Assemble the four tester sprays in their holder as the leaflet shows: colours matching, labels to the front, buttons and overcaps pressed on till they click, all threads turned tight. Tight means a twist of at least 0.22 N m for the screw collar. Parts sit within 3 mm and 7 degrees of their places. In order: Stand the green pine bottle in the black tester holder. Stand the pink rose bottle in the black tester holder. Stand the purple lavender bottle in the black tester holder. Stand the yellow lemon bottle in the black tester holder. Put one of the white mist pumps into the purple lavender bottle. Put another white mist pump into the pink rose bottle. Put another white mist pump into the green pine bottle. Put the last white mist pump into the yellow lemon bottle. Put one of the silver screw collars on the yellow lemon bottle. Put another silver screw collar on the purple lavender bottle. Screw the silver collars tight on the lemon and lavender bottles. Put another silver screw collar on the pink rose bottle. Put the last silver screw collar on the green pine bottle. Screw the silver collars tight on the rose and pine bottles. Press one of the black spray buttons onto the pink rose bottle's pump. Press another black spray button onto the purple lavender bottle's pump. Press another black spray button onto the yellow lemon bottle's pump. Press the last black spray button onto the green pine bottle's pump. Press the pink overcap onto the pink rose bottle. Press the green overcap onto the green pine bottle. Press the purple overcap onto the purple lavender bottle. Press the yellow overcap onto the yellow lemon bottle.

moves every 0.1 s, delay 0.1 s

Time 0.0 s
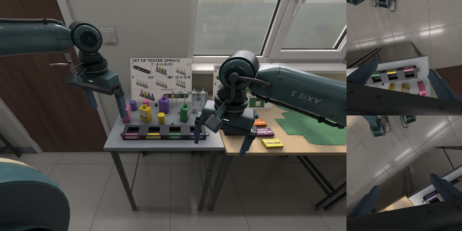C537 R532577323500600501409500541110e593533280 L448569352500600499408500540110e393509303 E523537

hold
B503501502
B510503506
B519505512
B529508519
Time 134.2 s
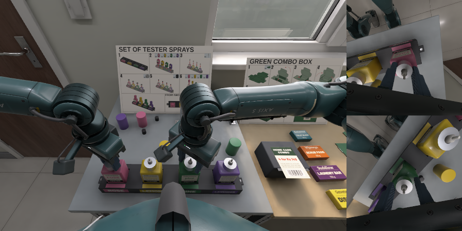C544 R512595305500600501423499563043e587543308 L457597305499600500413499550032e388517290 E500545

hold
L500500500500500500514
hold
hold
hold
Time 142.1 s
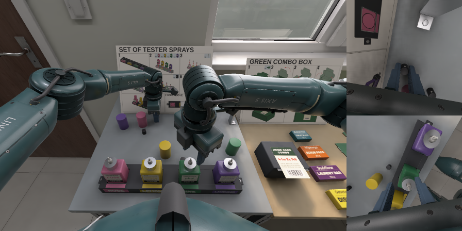C544 R515588310502600502559500419046e588544308 L482623374500600500498500400017e443543316 E500545

R523496547505487495500 L495476484500514500500
R523495549506487495500 L490474472500521500500
R522495549506487495500 L487475464500525500500
R522496550506487495500 L486475460499527500500
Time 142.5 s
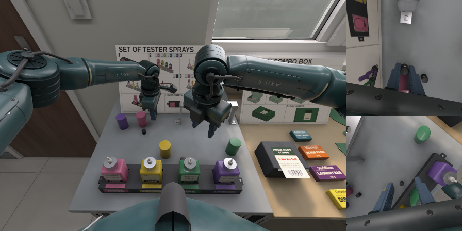C544 R524585330509599510573500432046e592539306 L480613368500600501479501402017e432533315 E500545

R522496549506487496500 L486476459499527500500
R522496549507487496500 L485476458499527500500
R521496549507487496500 L485477459499527501500
R521496550507487497500 L486477459499527501500e471480482
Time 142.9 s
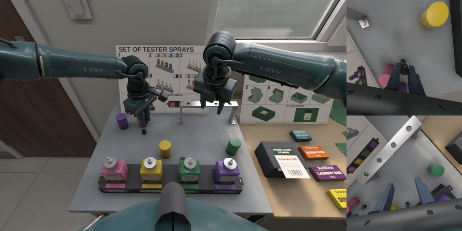C544 R534583352512597520585500447046e594537306 L473603350501600501441501419017e415522309 E500545

R521495550507486497500 L486476459499528500500e472482480
R521495549508486497500 L485476458499528500500e472487479
R520497549508487498500 L485477459500527501500e473489478
R520500551508487498500 L485476459500527501500e475489477
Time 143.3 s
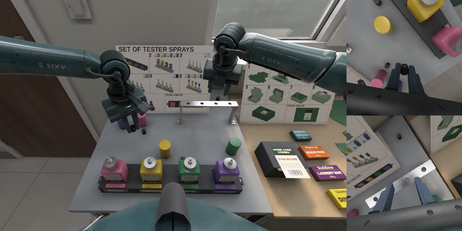C544 R544581373512594532594500466046e594536306 L467592332500600500413501450017e402515301 E500545

R519505549507487499500 L486477460499527501500e476492477
R519510548508487499500 L486478461499527500500e477494476
R517518545508487499500 L487483465499523500500
R514526540508487500500 L490490471499518501500
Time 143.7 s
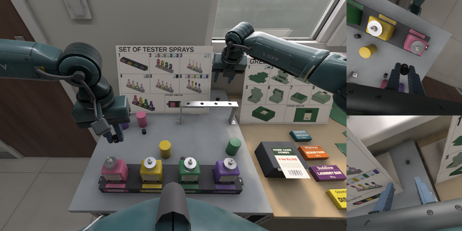C544 R554583395507590543599500485046e590537307 L460582314500600501401501489017e390511290 E500545

R511536533508487500500 L493499482499512501500
R508543526508487500500 L497507491499507500500
R503542516507488501500
R500539509506490501500 L500502499
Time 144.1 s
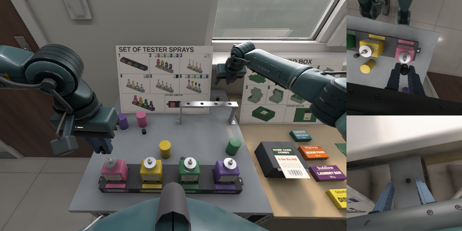C544 R560597410498585553600500505046e584546309 L457581305500600500400500509017e386512285 E500545

R498530504505493501500
R498521501503496501500
R500511500
hold
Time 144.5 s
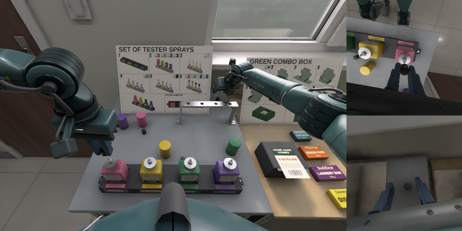C544 R560610412491581558599500516046e583554308 L457581305500600500400500509017e386512286 E500545

hold
R500500500500500500487
R500502500
R500504500 L500501500
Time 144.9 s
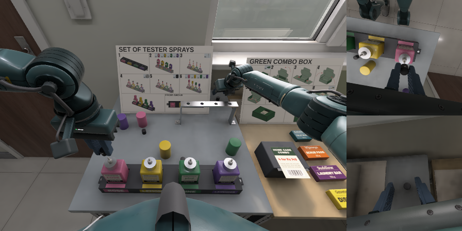C544 R560611412490581558599500516046e583555308 L457581305500600500400500509017e386512286 E500545

R500505500 L500503500
R500505500 L499505500500501500500
R500505499 L500505501
R501505499 L500505500
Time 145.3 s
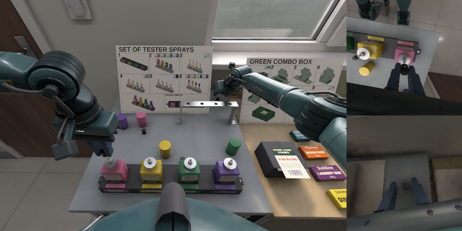C544 R560614412490581558599500516033e582555308 L457583305500600500401500510017e386513286 E500545

R501505500 L500505500
R500505500 L500505500
R500505500 L500506500
R501505500 L500506500
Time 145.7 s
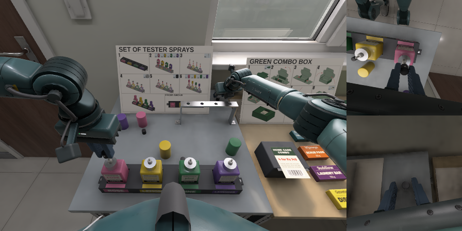C544 R560616412490581558599500516033e582557308 L457585305500600500401500510017e386514286 E500545

R500505500 L500505500
R500505500 L500505500
R500505500 L500505500
R500505500 L500505500
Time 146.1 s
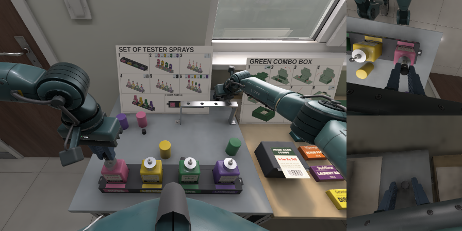C544 R561618412490581558599500516033e581558308 L457588305500600500401500510017e386515287 E500545

R500504500 L500505500
R500504500 L500505500
R500503500 L500505500
L500505500
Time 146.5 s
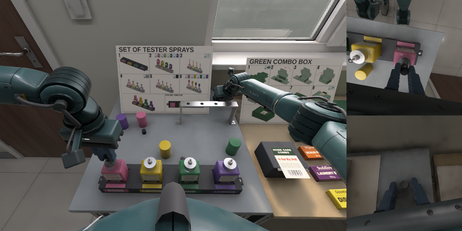C544 R560620412490581558599500516033e579559308 L457589305500600500401500510017e386516288 E500545

hold
L499505500
L500500500
hold
hold
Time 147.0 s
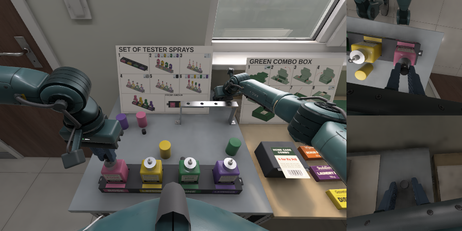C544 R560620412490581558599500516033e579559308 L457589305500600500401500510017e386516288 E500545

hold
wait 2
L499500500500500500516
hold
hold
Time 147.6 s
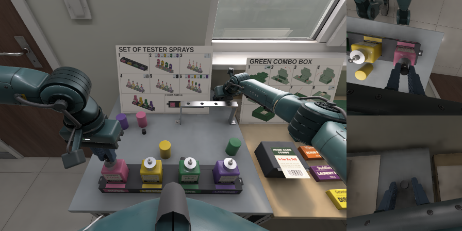C544 R560620412490581558599500516033e579559308 L457589305500600500401500510019e386516288 E500545

hold
R500502500 L500495500
R500504500 L500484500500498500500
R499504500 L502479505500495500500
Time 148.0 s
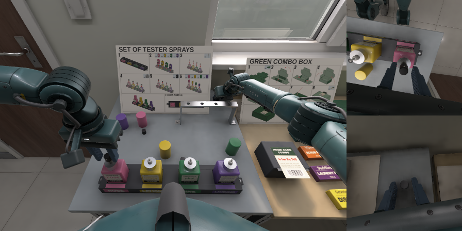C544 R561620412491581558599500516033e579559308 L457588305500600500401500510033e386516287 E500545

R499502500 L504485514500492500500
R500502500 L506498524500488500500
L509513534500482500500
L511523540500479500500e522504523
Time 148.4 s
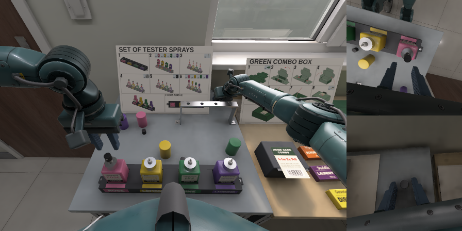C544 R560621412490581558599500516033e579559308 L459582311500600500400500498033e388514289 E500545

L511526542500478500500
L511526542500478500500
L511528543500477500500
L512528543501477500500
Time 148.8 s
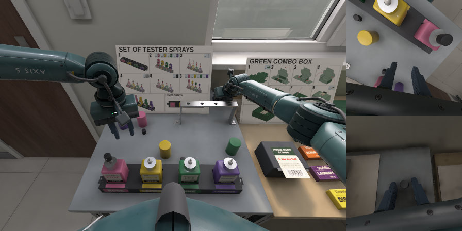C544 R560621412490581558599500516033e579559308 L464593329500600499406500465033e398517299 E500545

L512528543501477500500
L510527539501479500500
L509527535501481500500e526516515
L506524525501485500500e521513511
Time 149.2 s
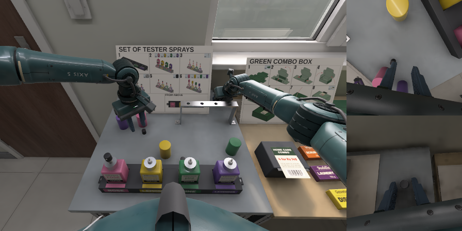C544 R560621412490581558599500516033e579559308 L469605347500600499423499436033e410525308 E500545

L503520513501491499500
L501515505501496499500
hold
hold
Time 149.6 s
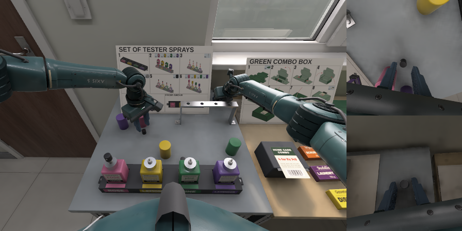C544 R560621412490581558599500516033e579559308 L471614354500600500434500425033e416530311 E500545

hold
hold
R500502500500500500479
hold
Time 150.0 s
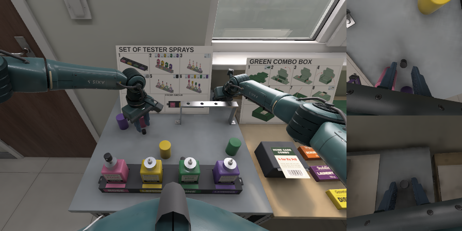C544 R560621412490581558599500516032e579559308 L471614354500600500434500425033e416530311 E500545

hold
hold
hold
hold
R500495500500500500493 L500505501
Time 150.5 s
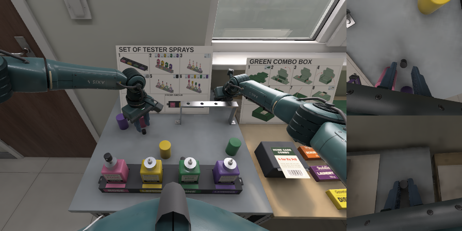C544 R560621412490581558599500516017e579559308 L471614354500600500434500425033e416530311 E500545

R500482500 L500516501499500501500
R500466497 L500521500
R499456490 L500518500
R497453481499500500500 L500512500
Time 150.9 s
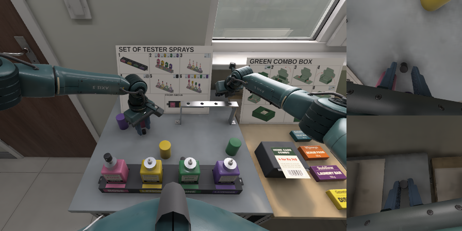C544 R560611411490580559599500516017e584555307 L471621354499600499434499425033e418533312 E500545

R495457470 L500506500
R493466462499496500500
R490472455500487500500
R488479450499480500500
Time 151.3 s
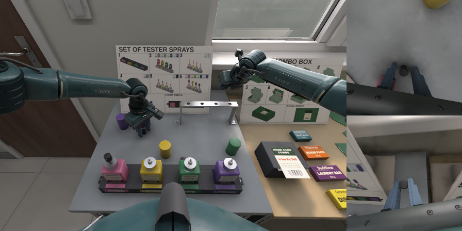C544 R557593397488581558598500521017e600547301 L471623355499600499434499425033e418535312 E500545

R488485447499476501500
R487489446499473501500
R487491445499472501500
R487491444499472500500
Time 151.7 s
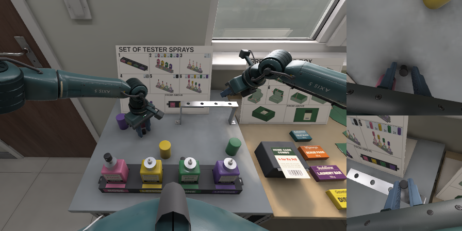C544 R552587374468581550584500555017e615545289 L471623354499600500434499425033e418535312 E500545

R487491444499473500500e519495475
R488491445499473501500e516493477
R488491444499472501500
R489491443499472500500
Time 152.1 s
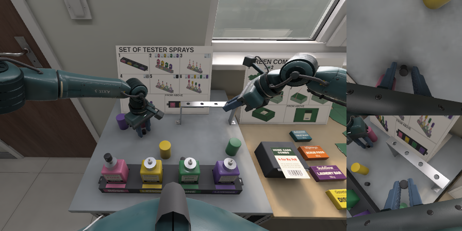C544 R547583352453581535560500580017e623543277 L471623355499600500434499425033e418535312 E500545

R489491443499473500500
R489491443499473501500
R490491443499472501500
R491492446499474501500
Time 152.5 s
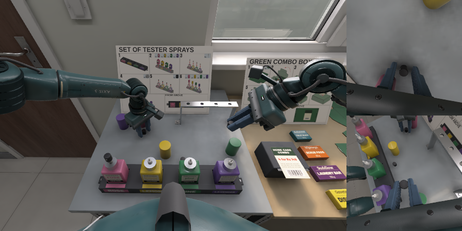C544 R542579327443581514523500597017e628541268 L471623355499600500434499425033e418535312 E500545

R492495452500477500500
R494500463500482500500
R496507479499488501500
R498509491499494501500
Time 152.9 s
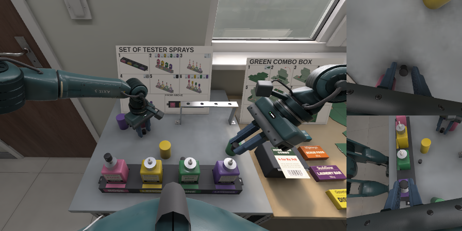C544 R538578306442581493488500599017e630541264 L471623355499600500434499425033e418535312 E500545

R499506497
R500501499500499500500
R500500500
hold
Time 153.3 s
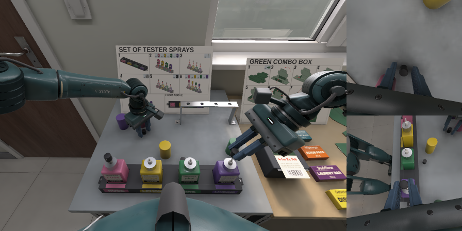C544 R538580304442581490484500599017e630542264 L471623355499600500434499425033e418535312 E500545

hold
hold
R501501500501500500500
R503503500
R503505499501500501500
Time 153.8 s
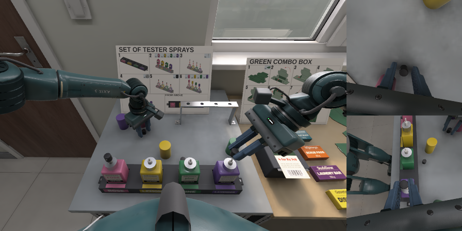C544 R538580304442581491484499599017e630542264 L471623355499600500434499425033e418535312 E500545

R501505500
R500505500
R500506500
R500506500
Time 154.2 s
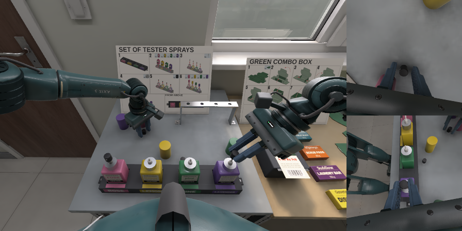C544 R539583304442581491484499599017e630542263 L471623355499600500434499425033e418535312 E500545

R500505500
R500505500
R500505500
R500505500
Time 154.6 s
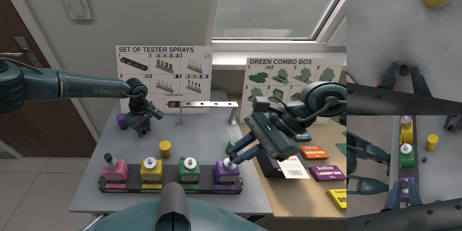C544 R539585304442581491484499599017e630543262 L471623355499600500434499425033e418535312 E500545

R500505500
R500505500
R500505500
R500505500
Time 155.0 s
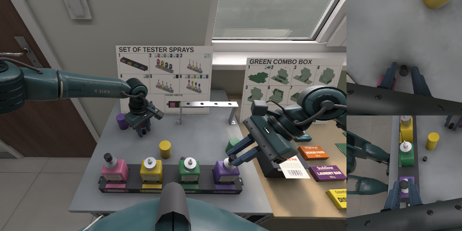C544 R539587304441581492484499599017e630543262 L471623355499600500434499425033e418535312 E500545

R500505500
R500505500
hold
R500500500500500500500
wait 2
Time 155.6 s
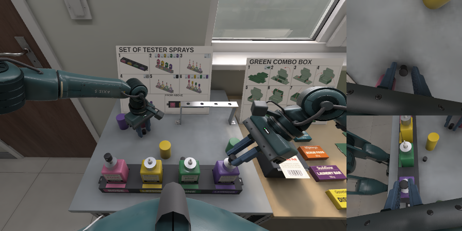C544 R539587304441580492484499599017e630544262 L471623355499600500434499425033e418536312 E500545

hold
hold
hold
R500500500500500499513 L500500500500500500479
hold
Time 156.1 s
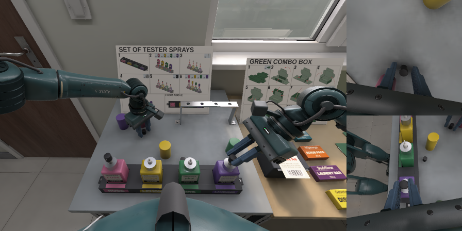C544 R539587304441580492484499599017e630544262 L471623355499600500434499425033e418535312 E500545

hold
hold
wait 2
L500500500500500500493
R501493500500500499500 L500492499500503500500
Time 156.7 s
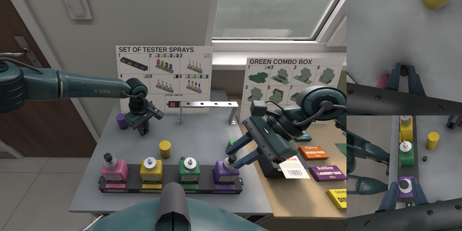C544 R539587304442581492484499599030e630544263 L471623354499600500434499425017e418535312 E500545

R501483501500500497500 L501482496500508500500
R510477505502500488500 L504474486500520500500
R525476512504500475500 L507469475500532500500
R534476517505500469500 L509468467500539500500
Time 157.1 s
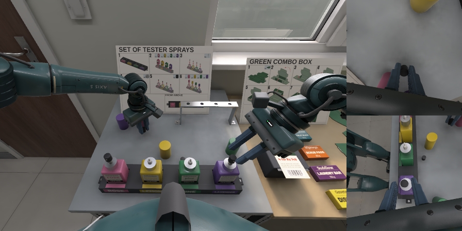C544 R541581305449586492484499599030e629542265 L471616352499600500423500436017e416531311 E500545

R536479519505500468500 L510469463500542500500
R531483516504500473500 L510470462499543500500e492480493
R522488511503500480500 L511469461499543500500
R512494506502500489500 L511469461499543500500
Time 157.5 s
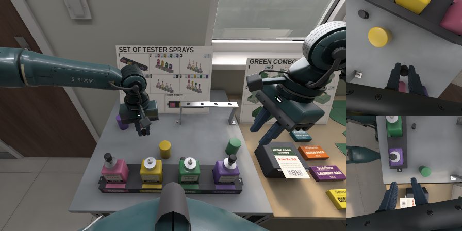C544 R555572312490600499484500599030e624536277 L476602336500600501400500493017e410522307 E500545

R504498502 L510470462500543500500
R501500500500500499500 L510470461500543500500
L511470462499542501500e502483496
R500500500 L510473464499538501500e504484497
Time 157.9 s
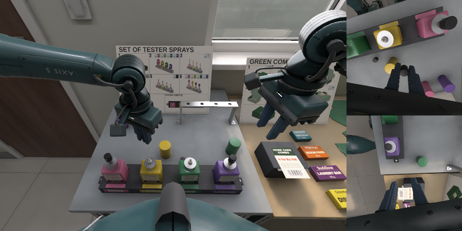C544 R558570313500600500484500599030e622534279 L480589319500600501417500556017e408516305 E500545

L509480469499532500500e504489498
L506491478499524500500
L504503488499514500500
L502506495500506500500
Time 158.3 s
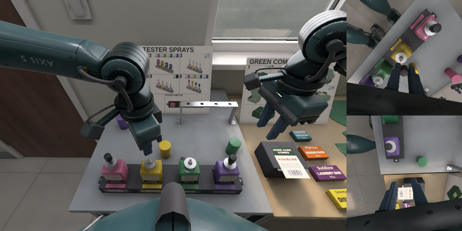C544 R558570313500600500484500599030e622534279 L483580306500600500451500587017e409511304 E500545

L501503498
hold
hold
hold
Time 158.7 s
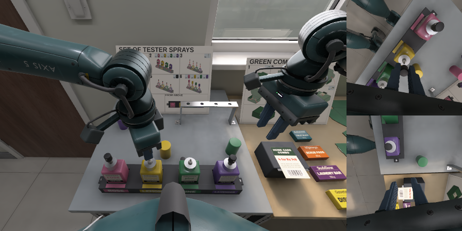C544 R558570313500600500484500599030e622534279 L484582304500600500459500591017e410511304 E500545

L499502501
L499504500
L499505500
L500506500
L500506500
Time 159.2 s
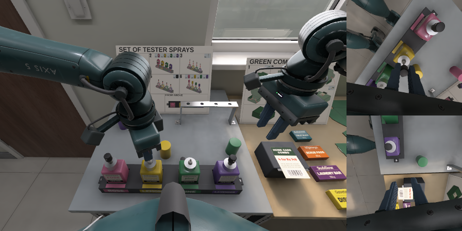C544 R558570313500600500484500599030e622534279 L484583304500600500459500591017e410512305 E500545

L500505500
L500505500
L500505500
L500505500
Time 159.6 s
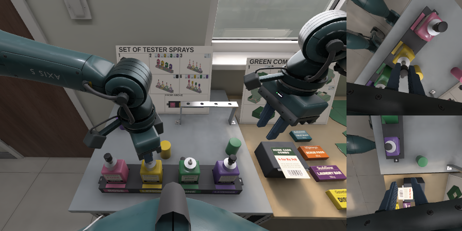C544 R558570313500600500484500599030e622534279 L483585304500600500459500591017e410514305 E500545

L500505500
L500505500
L500506500
L500506500
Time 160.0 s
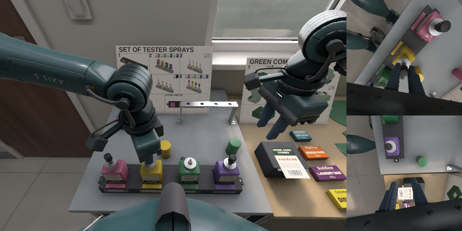C544 R558570313500600500484500599030e622534279 L484588304500600500459500591017e410515306 E500545

L500505500
L500505500
L500505500
L500505500
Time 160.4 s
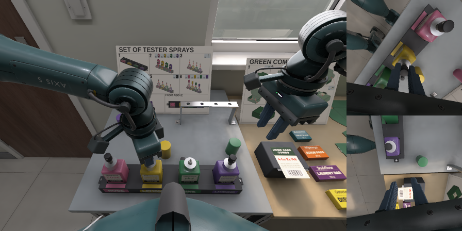C544 R558570314500600500484500599030e622534279 L484589304500600500459500591017e411516306 E500545

hold
L500500501
hold
hold
hold
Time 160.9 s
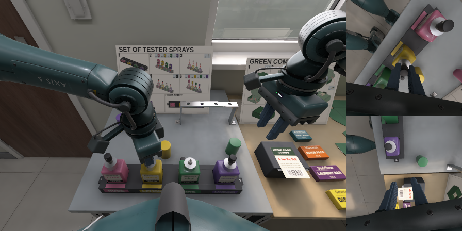C544 R558570313500600500484500599030e622534279 L484589304500600500459500591017e411516306 E500545

hold
hold
R500500500500500500497 L500500500500500500539
hold
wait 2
